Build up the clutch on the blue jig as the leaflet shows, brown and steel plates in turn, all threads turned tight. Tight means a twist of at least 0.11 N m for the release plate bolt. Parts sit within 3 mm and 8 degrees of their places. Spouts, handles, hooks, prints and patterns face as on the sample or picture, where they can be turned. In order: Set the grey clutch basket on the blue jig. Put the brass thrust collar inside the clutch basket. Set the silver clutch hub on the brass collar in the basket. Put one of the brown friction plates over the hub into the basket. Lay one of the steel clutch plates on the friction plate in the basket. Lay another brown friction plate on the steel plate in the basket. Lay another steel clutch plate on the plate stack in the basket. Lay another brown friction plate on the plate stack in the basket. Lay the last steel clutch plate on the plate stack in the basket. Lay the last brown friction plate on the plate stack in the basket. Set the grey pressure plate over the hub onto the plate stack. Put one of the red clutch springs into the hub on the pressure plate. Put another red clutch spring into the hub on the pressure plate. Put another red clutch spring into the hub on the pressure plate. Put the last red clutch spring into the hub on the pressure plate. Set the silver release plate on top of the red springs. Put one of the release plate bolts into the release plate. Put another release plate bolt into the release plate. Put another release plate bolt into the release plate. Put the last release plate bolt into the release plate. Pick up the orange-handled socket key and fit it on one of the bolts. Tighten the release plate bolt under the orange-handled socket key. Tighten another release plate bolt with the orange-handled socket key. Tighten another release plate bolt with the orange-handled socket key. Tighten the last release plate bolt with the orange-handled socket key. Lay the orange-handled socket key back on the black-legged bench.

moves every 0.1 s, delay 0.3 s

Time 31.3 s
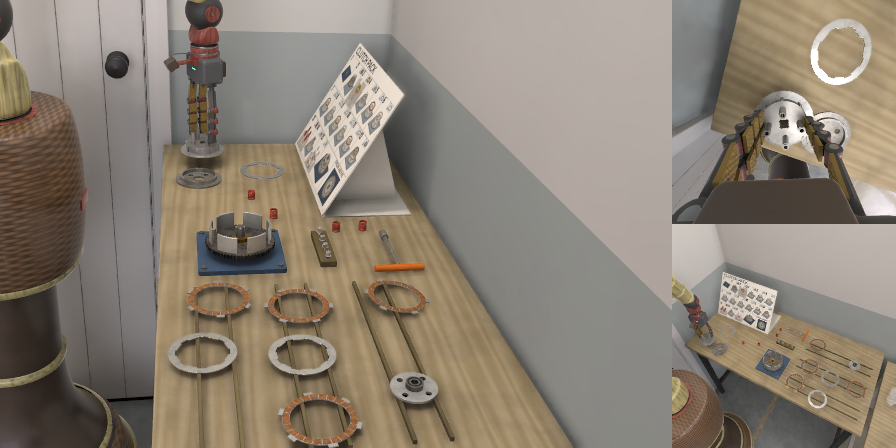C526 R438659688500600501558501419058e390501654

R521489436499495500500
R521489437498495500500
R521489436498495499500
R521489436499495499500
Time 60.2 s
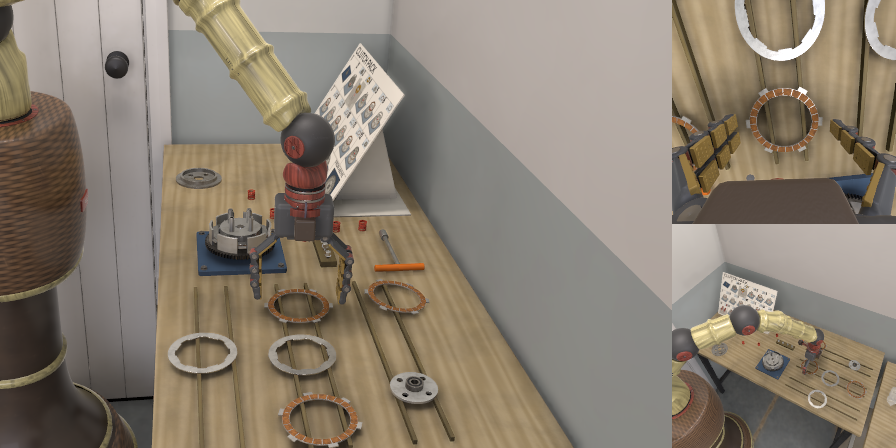C526 R498675534500600500400500491125e426540574

hold
hold
R499498501500500499485
hold
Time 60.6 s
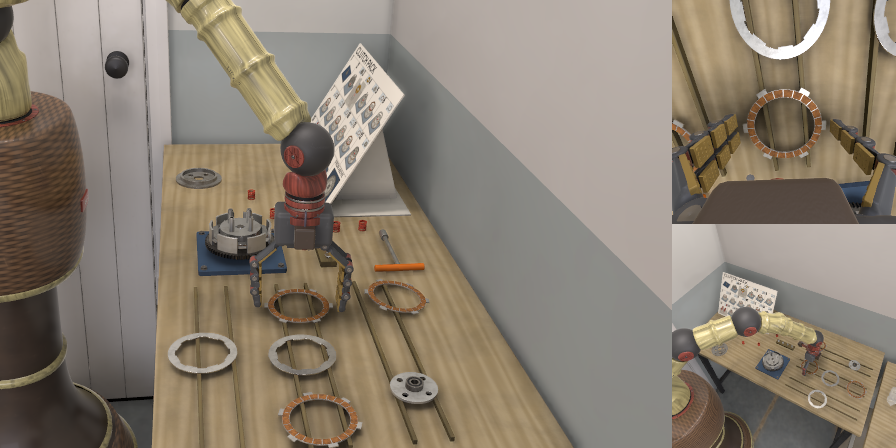C526 R498678534500600500400500491125e426541574

hold
R499497500
hold
hold
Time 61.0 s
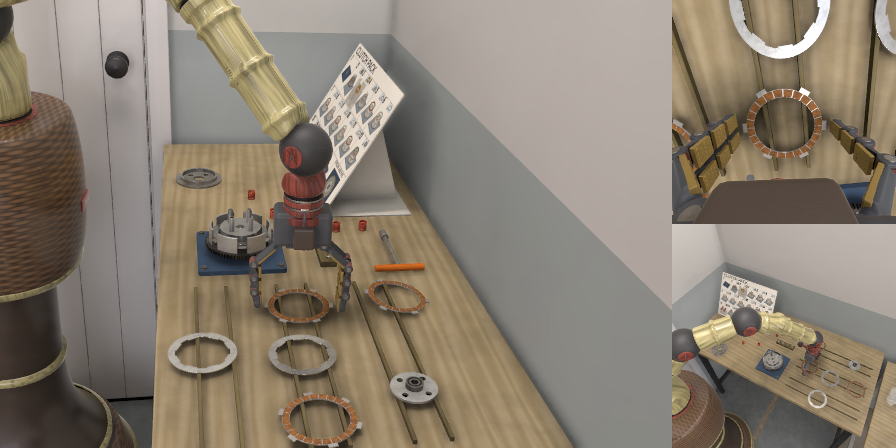C526 R498678534500600500400500491125e426541574

hold
hold
hold
R499498501500500500496
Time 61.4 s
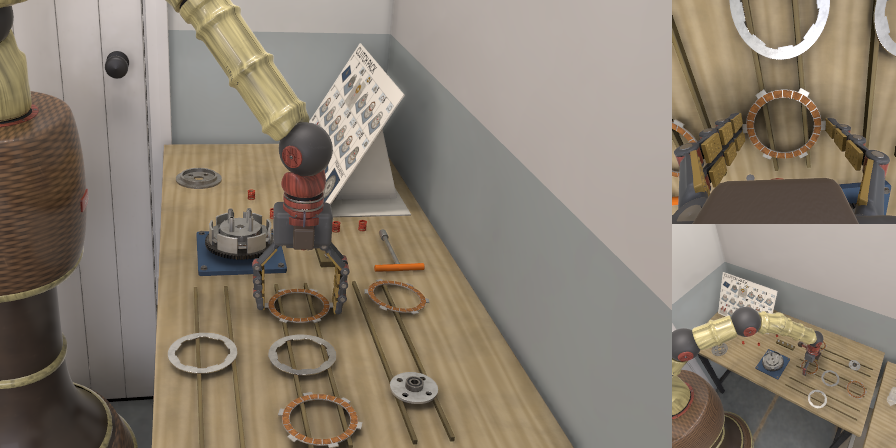C526 R498677534500600500400500491114e426541574

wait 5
R498494501
R497487503
R493478509499497500500
R488471518500494500500
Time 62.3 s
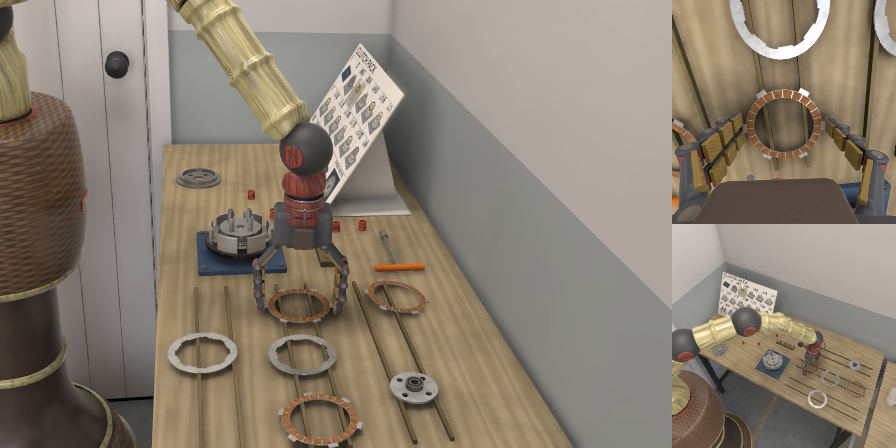C526 R498677534500600500400500491114e426541574

R480466529500489501500
R474464538500486501500
R470465545500483501500
R467467549501482501500
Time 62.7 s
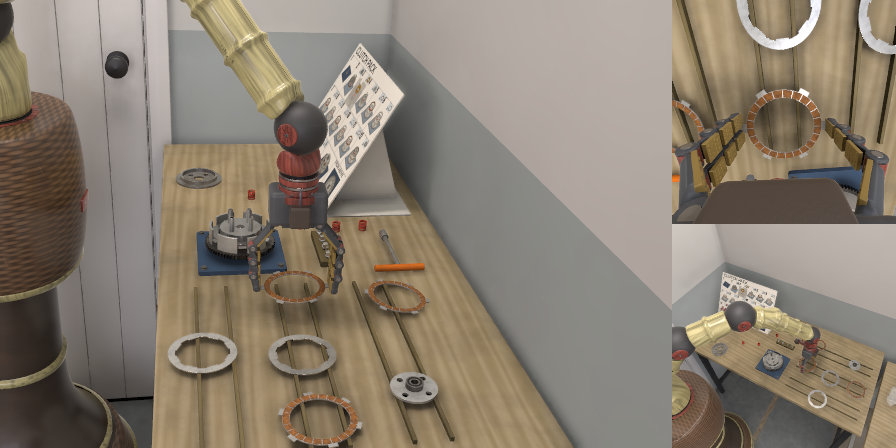C526 R493667541501600500402500483114e421530579

R465469551501481501500
R465473551501481501500
R467482548501481502500
R470493544501483502500
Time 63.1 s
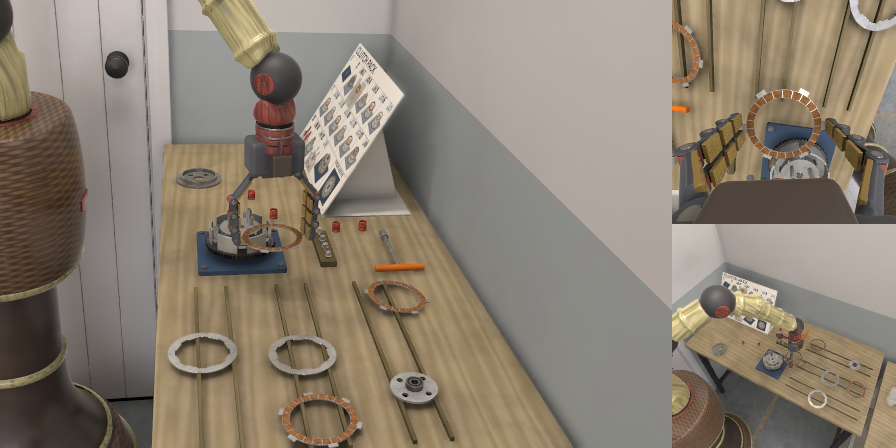C526 R481654561501600499409500458114e410512592

R477508534501487501500
R484519523501492501500
R492526511501496501500
R496526504500498500500
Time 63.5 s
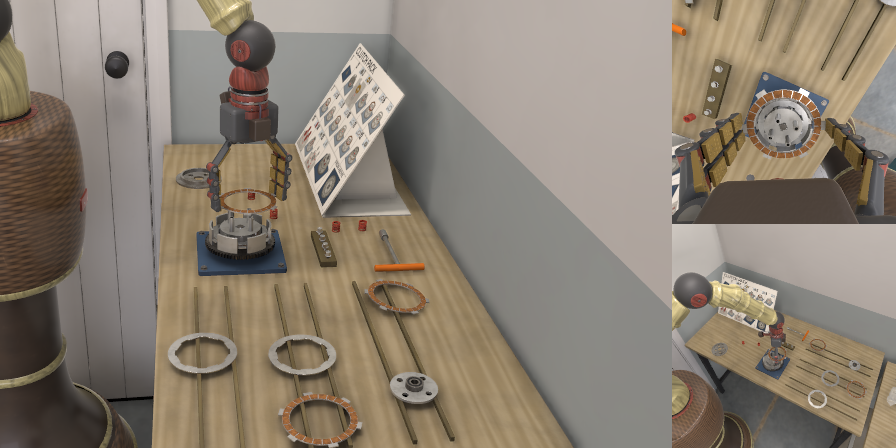C526 R470650578500600499422499438114e403504601

R499519501
R498512501
hold
Re508502498
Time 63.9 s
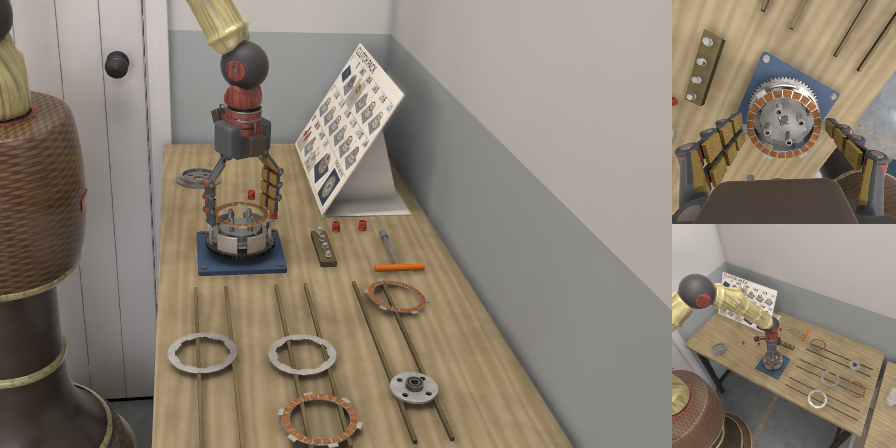C526 R468661581499600500424499435114e407509601

hold
R499499500
hold
R499499500
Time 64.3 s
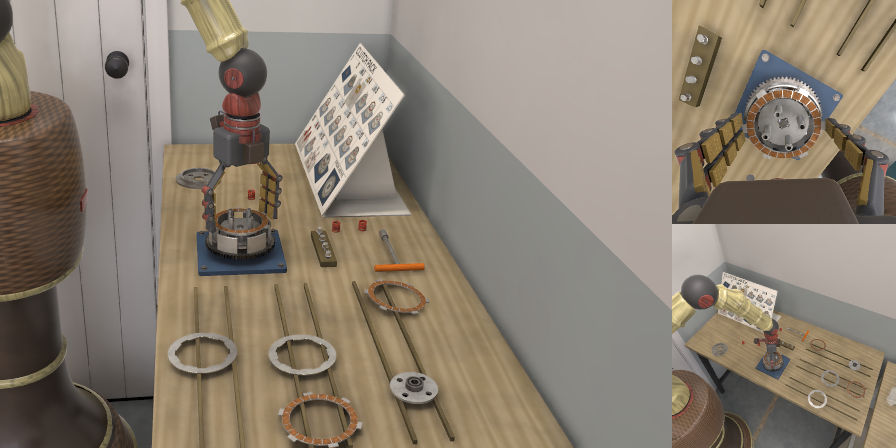C526 R468662582499600500424499435114e408509601

R499500501
R499502501
R499504501
R499506501
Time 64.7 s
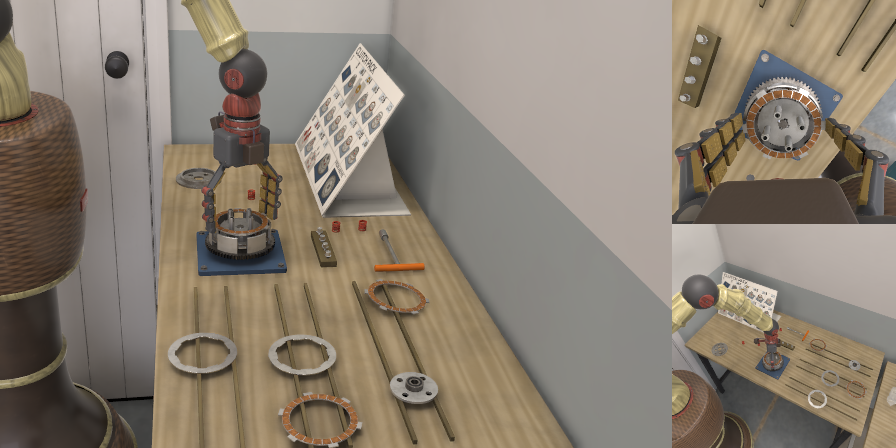C526 R468663581499600500424499435114e409509601

R499507501
R499507500
R499506500
hold
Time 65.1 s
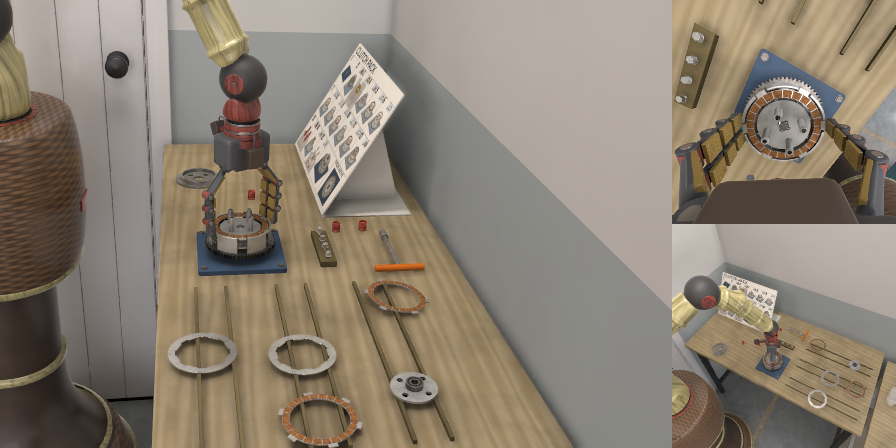C526 R468666582499600500424499435114e410511600

hold
hold
R499499501501500500512
hold
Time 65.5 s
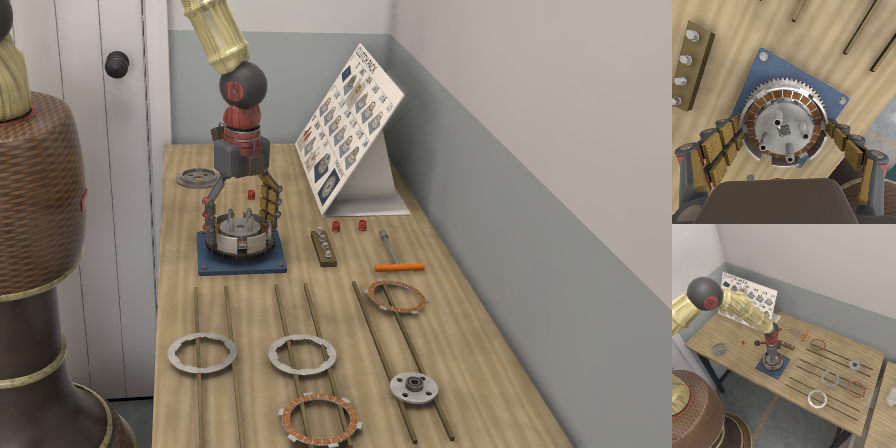C526 R468668581499600500424499435114e411512600

hold
hold
hold
hold
hold
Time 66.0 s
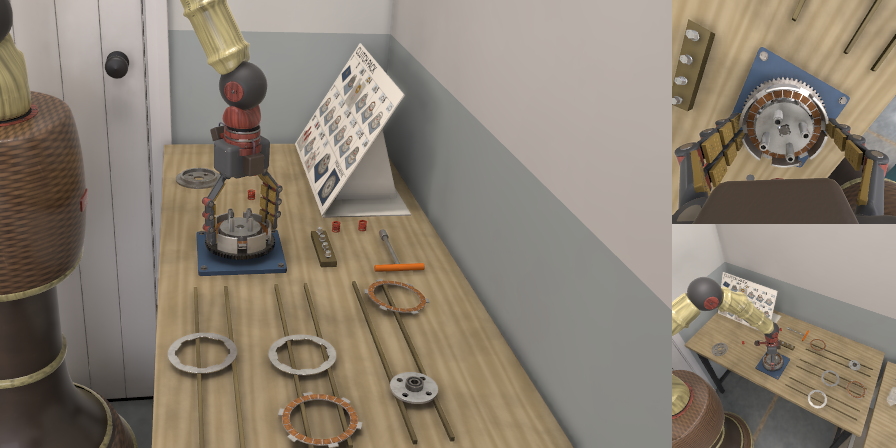C526 R468668582499600501424500435115e411513599

hold
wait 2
R499493501
R499488500
R500480497499501500500
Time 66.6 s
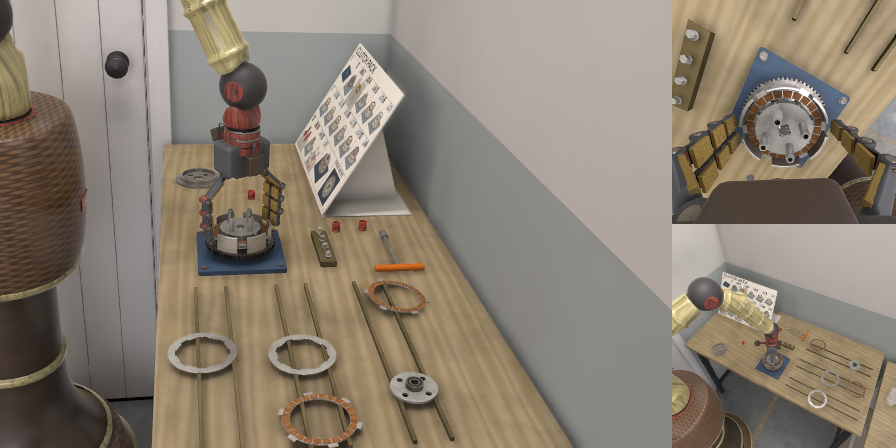C526 R468668582499600501424500435126e411513599

R502477493500502500488
R508477483500503500500
R512483471500504500500
R517493458500506500500
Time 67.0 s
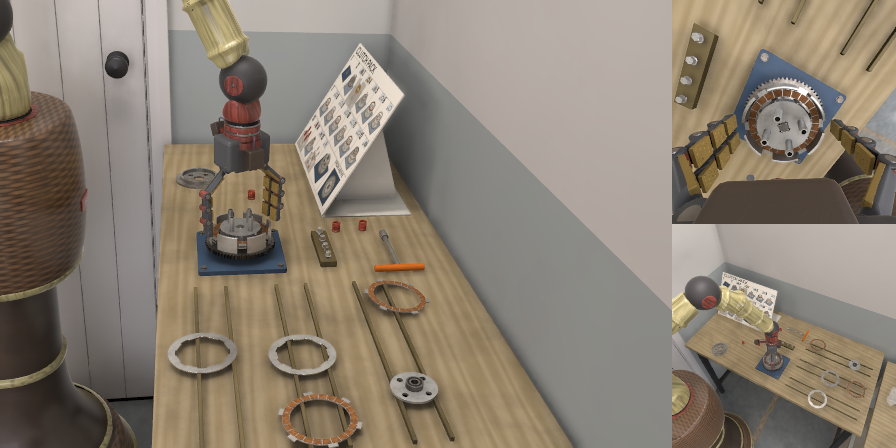C526 R468663581499600500424499435126e408509600

R522501448500508500500
R524506443500509500500
R525508442499509499500
R525507442499508499500
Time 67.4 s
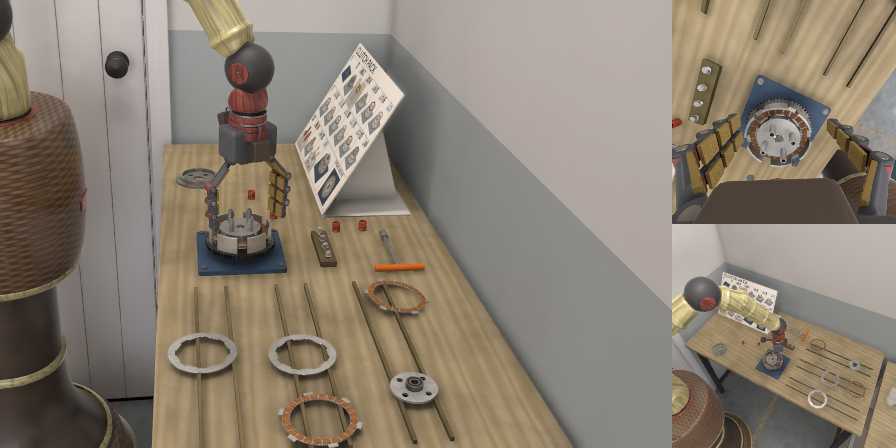C526 R474658567499600501419500441114e410512592

R524507442499508499500
R524507442499509499500
R524508442498509499500
R525507442498509499500
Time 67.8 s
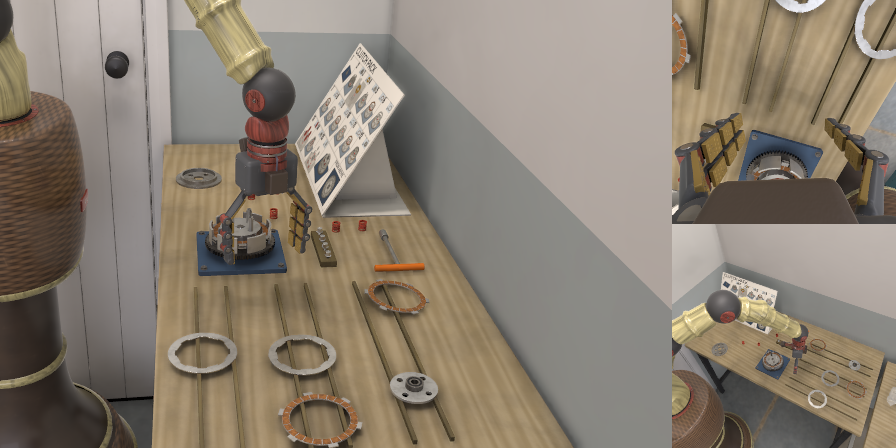C526 R484662542499600501413500451114e416524578

R525507444499508499500
R522506450499507499500
R518505457499506499500
R513503470499505499500
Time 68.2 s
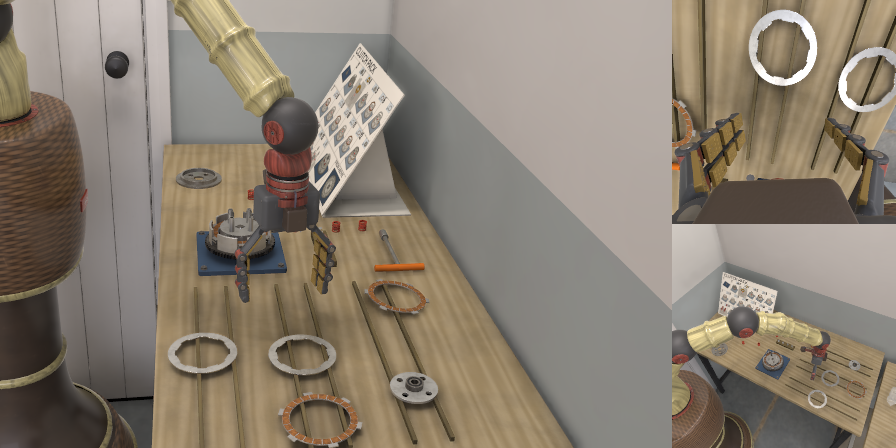C526 R493665517499600501407500463114e422540565

R508501482499503499500
R503499493
hold
hold
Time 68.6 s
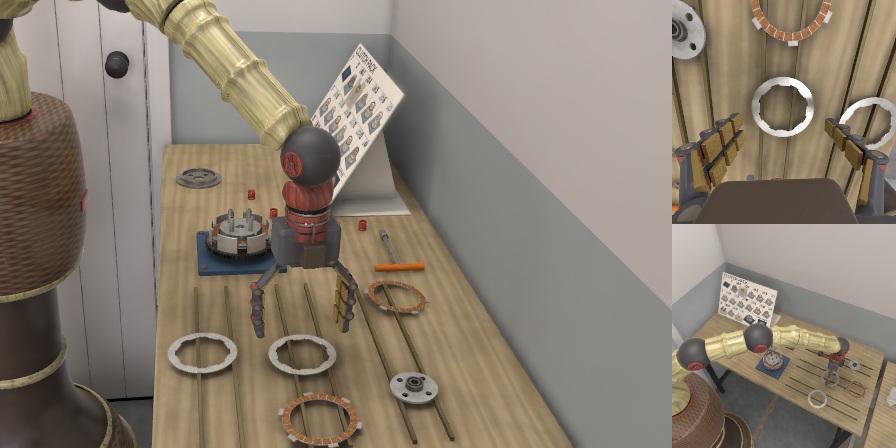C526 R500668501499600501404500471114e424554558

hold
R499501501
R499504501
R498508502
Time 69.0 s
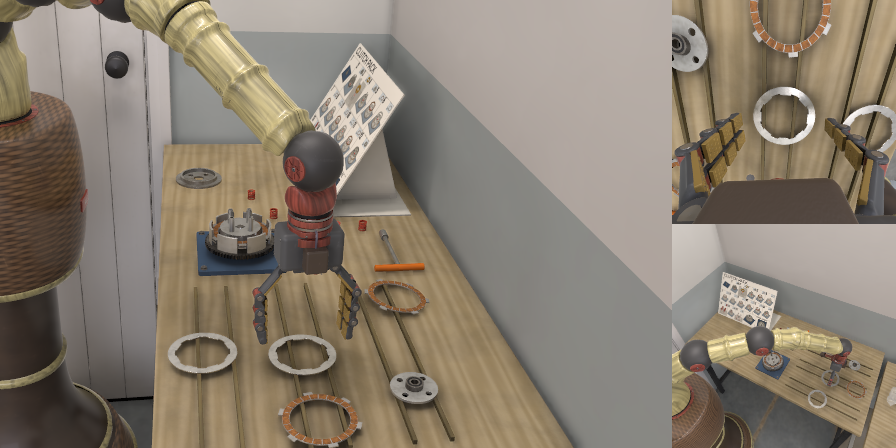C526 R500668499500600501404500471114e424554558

R498511502
R498512502
R499512501
R499508501
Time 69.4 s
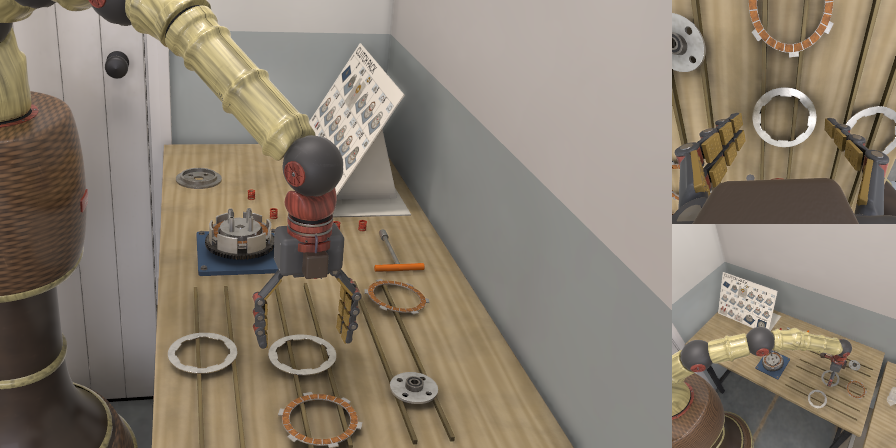C526 R500671499500600501404500471114e425557557

R498505501
hold
hold
R499498502499501500484
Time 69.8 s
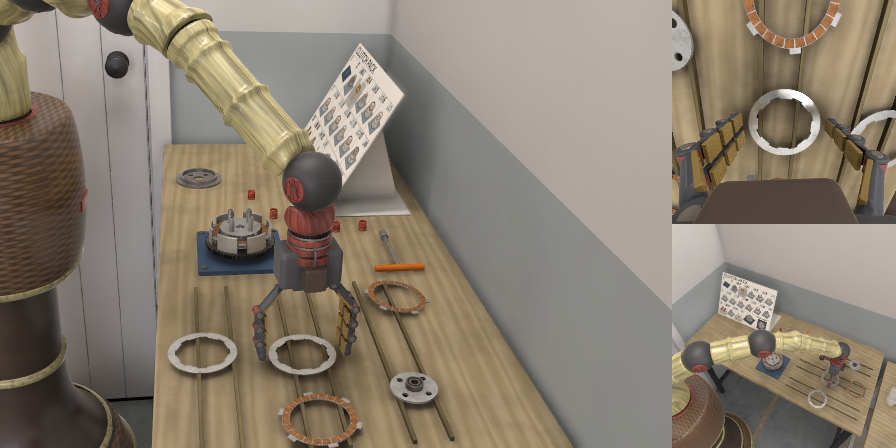C526 R500676499500600501404500471114e425560557

hold
R499498502500500500500
hold
hold
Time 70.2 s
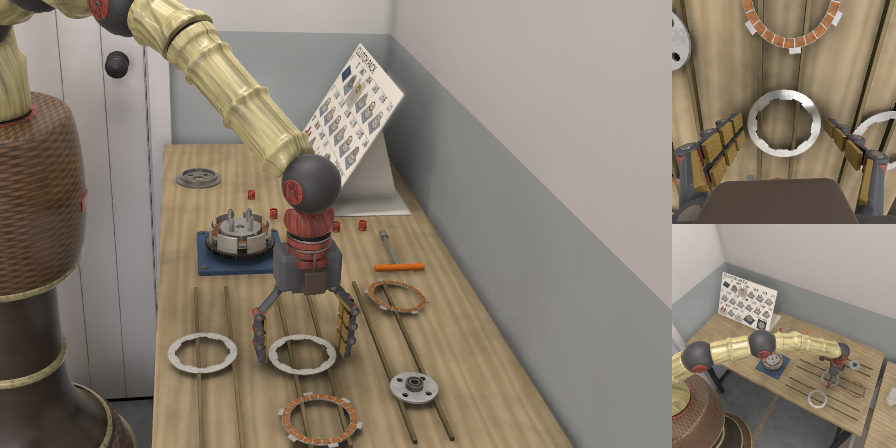C526 R500677500500600500404500472114e425559557

hold
hold
R498498501500500500495
hold
